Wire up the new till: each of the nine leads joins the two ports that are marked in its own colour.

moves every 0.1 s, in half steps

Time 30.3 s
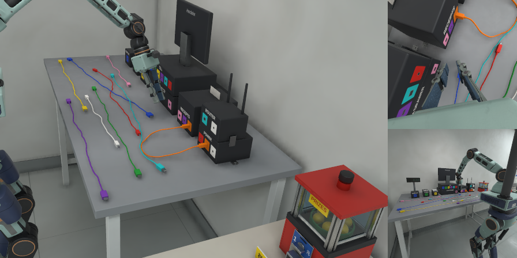C527 R477656615537590478446502416026e385541604

R468500548500536500500
R467500550500538500500
R468502552499538502500
R468502552499536502500
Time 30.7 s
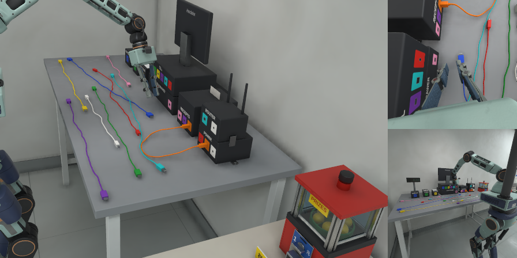C527 R470656626528590468424501435026e381549614

R470500548499536502500
R471500545498534499500
R472500543500530500500
R478500530499522502500
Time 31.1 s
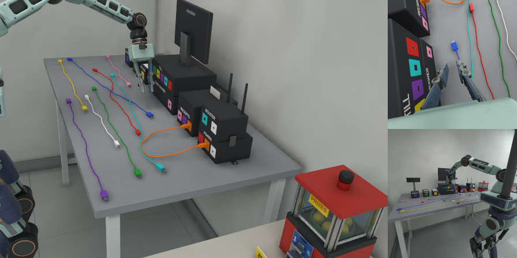C527 R464655636520590461411500455026e381559619

R487500519499516502500
R495502509
hold
R500500500
hold
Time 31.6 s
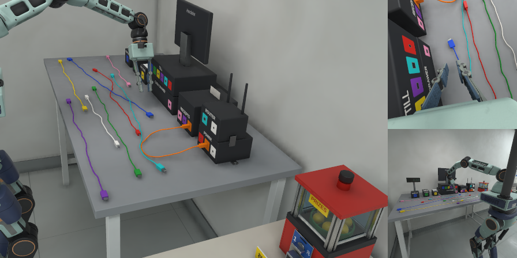C527 R463655638517590460408499460026e382562620

hold
B500502500
B500506500
B500512500
B500516500
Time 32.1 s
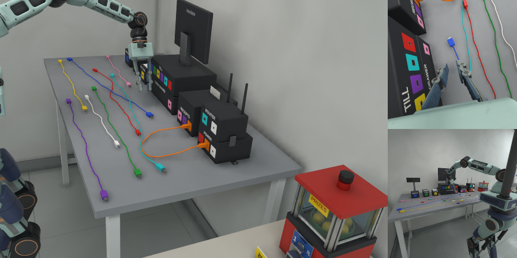C527 R462655640517590460408500460026e381562622

B500520500
B500523500
B500527500
B500530500
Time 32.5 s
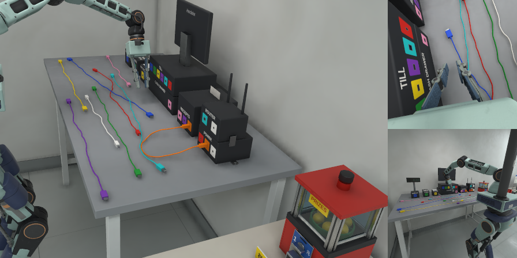C527 R458655649517590460408500460026e377562631

B500532500
B500535500
B500536500
B500537500
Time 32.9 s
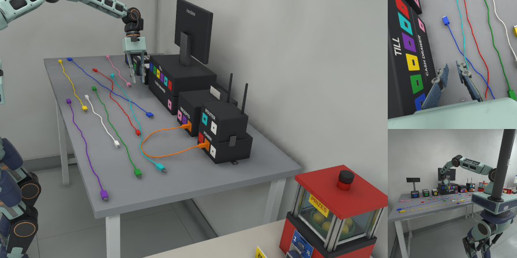C527 R452656663517590460408500460026e371562645

B500537500
B500537500
B500536500
B500535500
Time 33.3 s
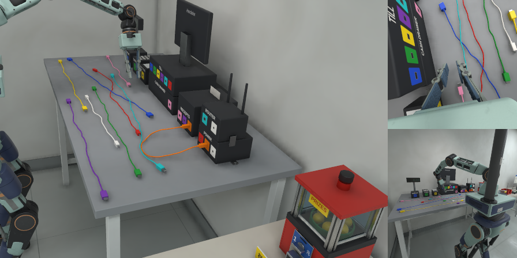C527 R445656678517590460408500460026e365562660

B500533500
B500531500
B500528500
B500524500
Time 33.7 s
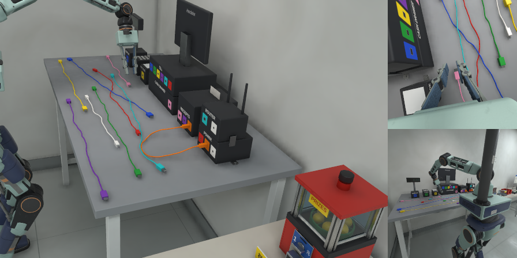C527 R439656690517590460408499460026e359562672

B500520500
B500516500
B500512500
B500508500
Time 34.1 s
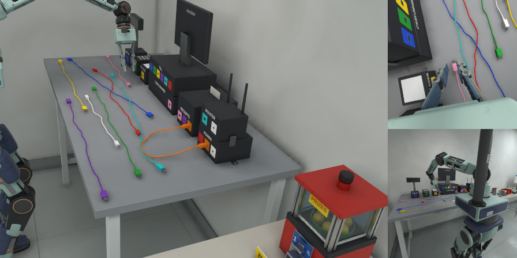C527 R436656697517590460408500460026e356562679

hold
hold
hold
hold
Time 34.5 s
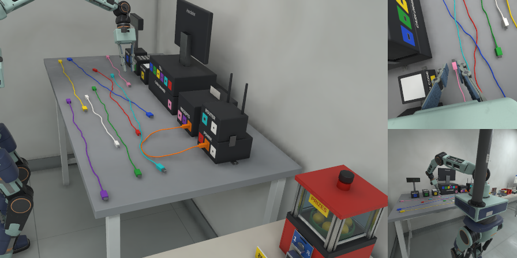C527 R436656698517590460408500460026e356562680

hold
R499516502
R497532503
R496532505
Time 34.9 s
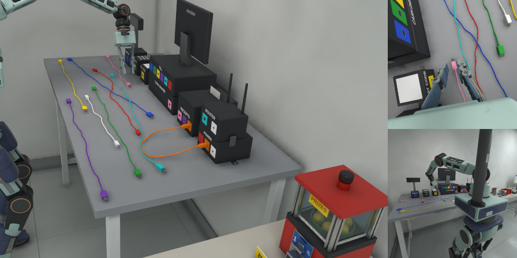C527 R436660698517590460408499460026e356564680

R496524505
R499514504
R499508502
R500504500
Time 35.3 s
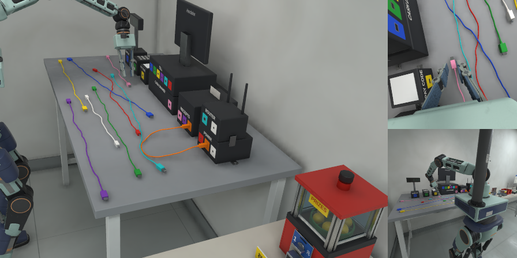C527 R435663699517590460408499460026e356566681

hold
hold
R501516498
R501532496501502498500
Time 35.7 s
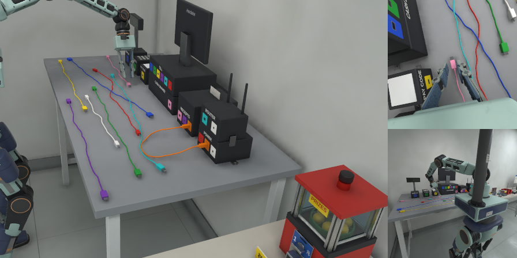C527 R435665698517590460408500460026e356567681

R501540496
R499536497
R501524498
R501516498
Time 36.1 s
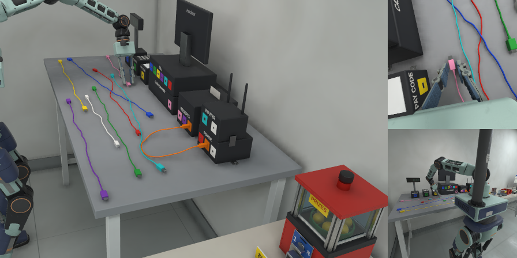C527 R435672698517590460408500461026e357571682

R500508500
hold
hold
R500500500500500500474
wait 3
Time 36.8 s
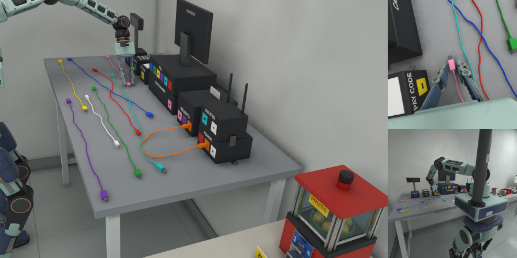C527 R435672698517590460408500461026e357571682

hold
hold
hold
hold
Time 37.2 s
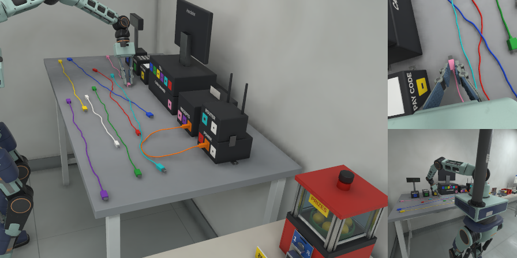C527 R435672698517590460408500461015e357571682

R500484500500498500500
R501458498
R505448485500490500500
R513456464500478500500
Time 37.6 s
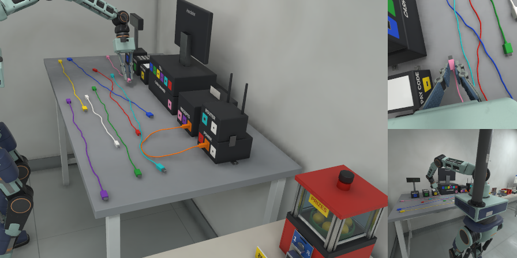C527 R436665697519590461410501457015e355565681

R520472452499468502500
R521486448497464501500
R522494444498464499500
R520496446500464500500
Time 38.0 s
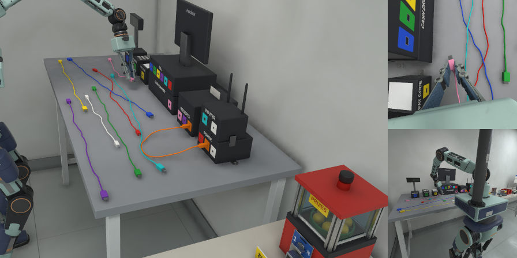C527 R440662685528590467424500435015e353552676

R520494446500464500500
R522494446498462499500
R522494446498464499500
R522496446500464500500
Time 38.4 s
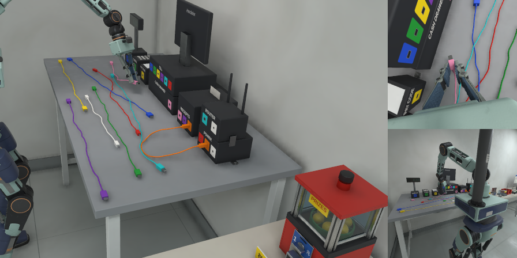C527 R445660673537590476445500417015e354542669

R522496444500464500500
R520494446500464500500
R519494447500464500500
R520494446500464500500
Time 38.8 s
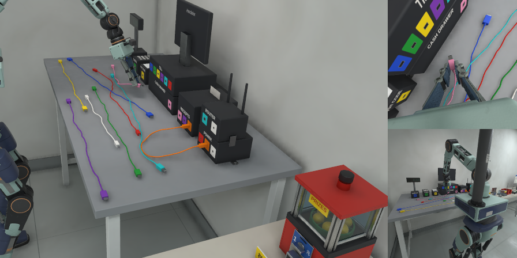C527 R449659661542590487471500404015e359534656

R521496444499464502500
R521496444499464502500
R522496446500464500500
R520496446500464500500
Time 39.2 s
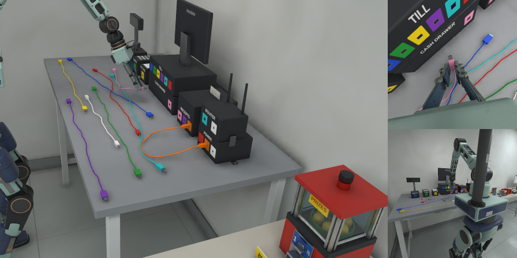C527 R454659649544590499498500400015e367529638

R520496446500464500500
R521494444500464500500
R520494446500464500500
R519496449500466500500
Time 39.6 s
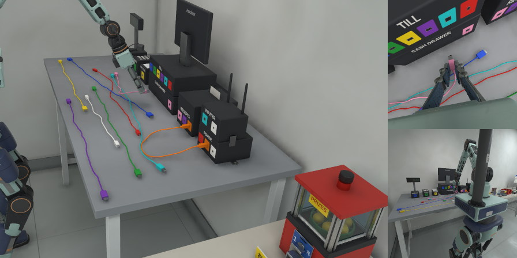C527 R457657638542590511526499403015e373528613

R516498457500472500500
R510498467502482501500
R507498481502490501500
hold
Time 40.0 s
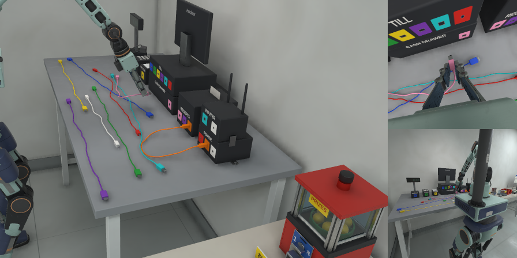C527 R460657631540590518540500409015e375531597

hold
hold
hold
B500498500
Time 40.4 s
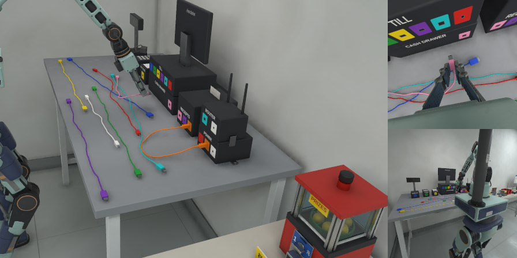C527 R460657631540590518541500409015e375531596

B500494500
B500489500
B500483500
B500477500
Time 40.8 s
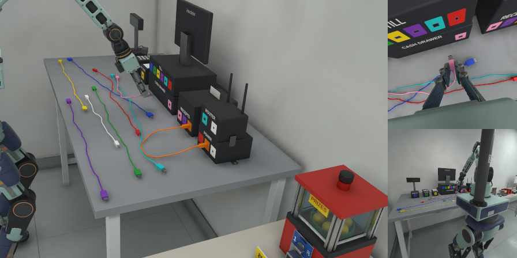C527 R462657627540590518540500409015e377531592

R501500498500498500500 B500472500
B500469500
B500467500
B500465500
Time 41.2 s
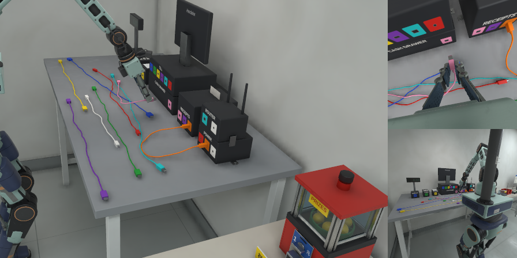C527 R467657615540590518541500409015e382531580

B500465500
B500466500
B500469500
B500471500
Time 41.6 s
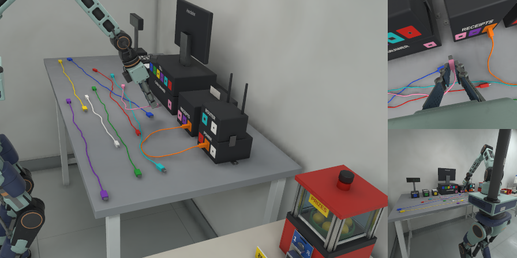C527 R474657601540590518541500409015e388531566

B500475501
B500479501
B500485500
B500490499
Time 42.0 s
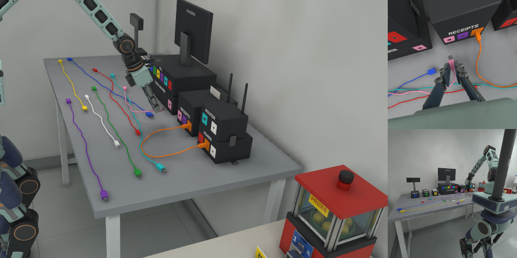C527 R478657593540590518541500409015e392531557

hold
hold
hold
hold
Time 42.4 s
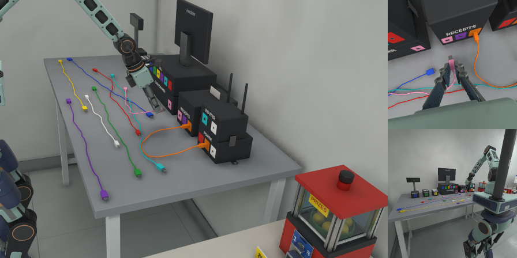C527 R478657592540590518541500409015e393531557

hold
hold
hold
hold
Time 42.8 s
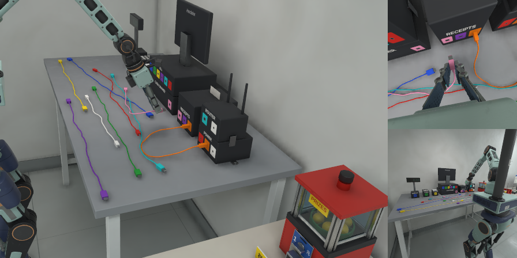C527 R478657592540590518541500409015e393531557

R510500474
R521500444
R529500419
R533502404
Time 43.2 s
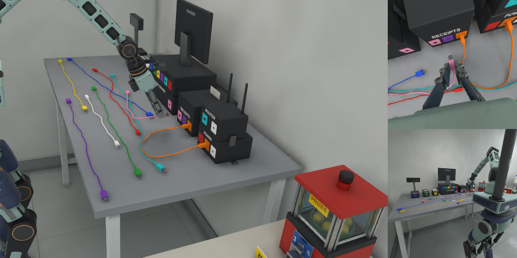C527 R483657579540590518541500409015e393534548

R536502396
R537502394
R537500399
R536500400
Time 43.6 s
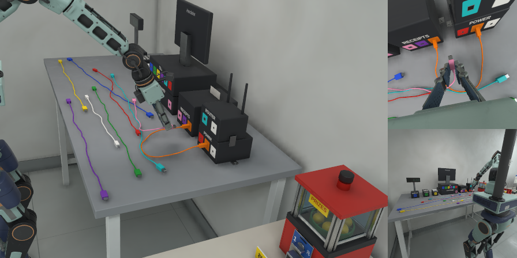C527 R491657556539590519542501409015e393542532

R534502400498502499500
R534502400
R536500400
R535500404
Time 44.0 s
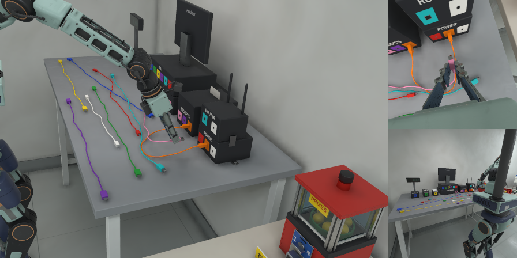C527 R499657534539590518541500409015e393553521

R521502444
R502502494
R485500548
R471498585e496456528
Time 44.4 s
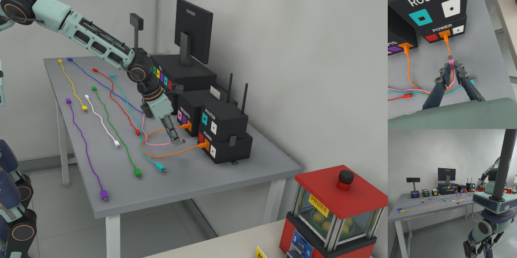C527 R498658536540590518541500409015e393554520

R464498604
R464498604
R465500602
R465500602
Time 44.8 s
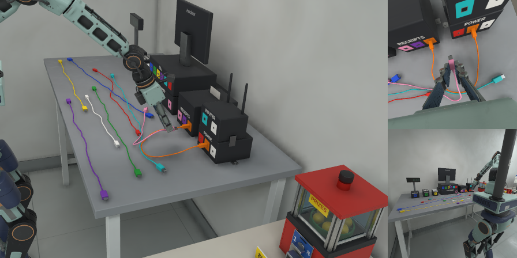C527 R490657558540590517541499409015e393543531

R464500604
R464500604
R465500602
R466502598
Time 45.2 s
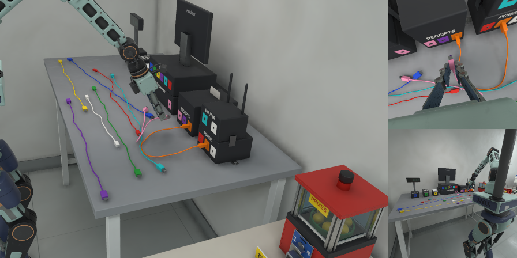C527 R482657581540590517541500409015e393535547

R480516591502498501500
R497528573
R515532546
R526528522
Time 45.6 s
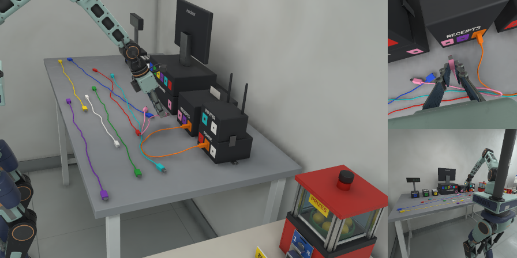C527 R483663594539590518541500409015e397536559

R524516511
R515506505
R508498503
hold
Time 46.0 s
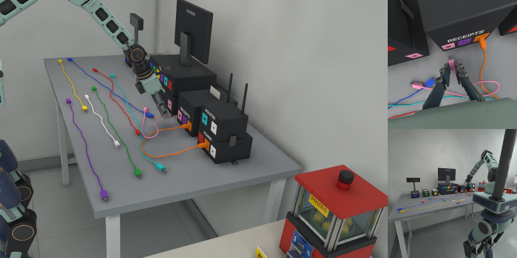C527 R486664596540590518541500409015e400540560

hold
R500500500
hold
hold
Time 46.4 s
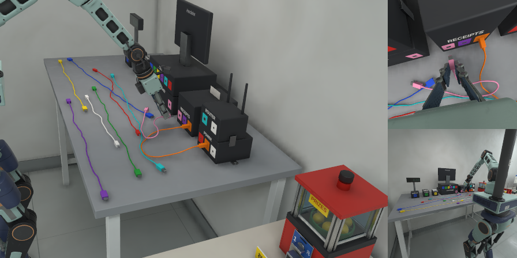C527 R486664596540590518541500409015e400540560

hold
hold
R501500498
hold
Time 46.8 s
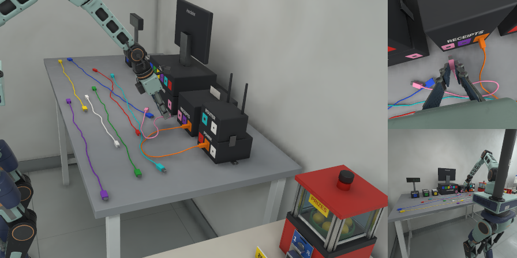C527 R486664595540590518541500409015e400540560

hold
hold
R512502502501500503500
R523502506502500505500
R527502508
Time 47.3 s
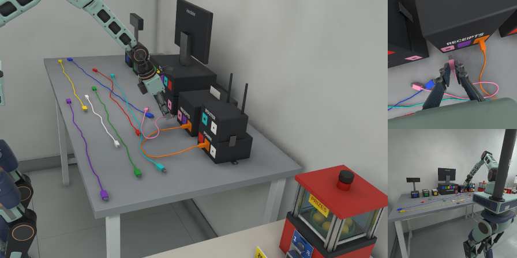C527 R489665596538591519541502409015e402542558

R522502510
R517500511
R516500508501500498500
R517500506
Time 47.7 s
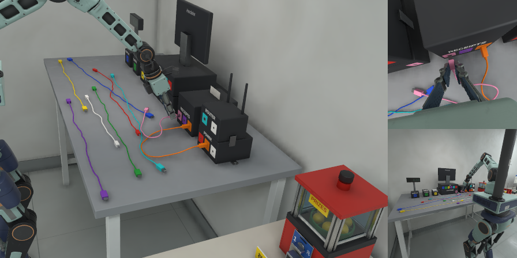C527 R493665598538591519541502409015e404545559

R517498506501500496500
R515500505
hold
hold
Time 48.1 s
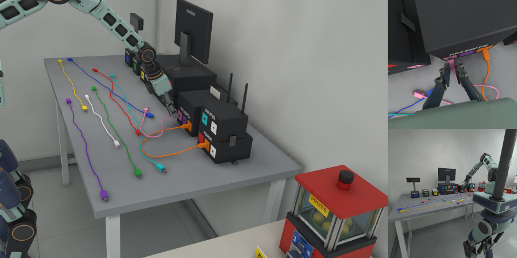C527 R494665599538590520542502409015e404546560

R517500506
R526498510501500496500
R526500510502500494500
R523500508503500492500
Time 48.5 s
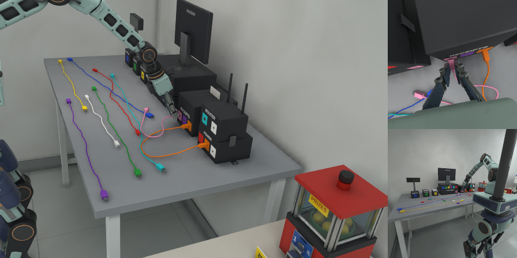C527 R495665599538590520542502409015e405548560

R512500502501502496500
R497498497499502502500
R495498496
hold
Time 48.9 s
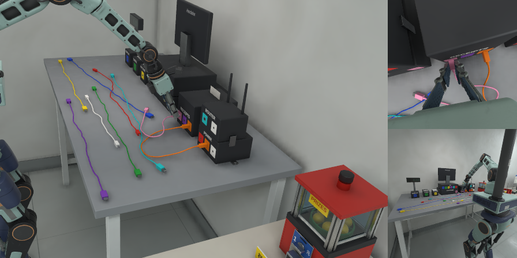C527 R496665599538590520542503409015e405547560

hold
R495500496499500502511
hold
R497498497
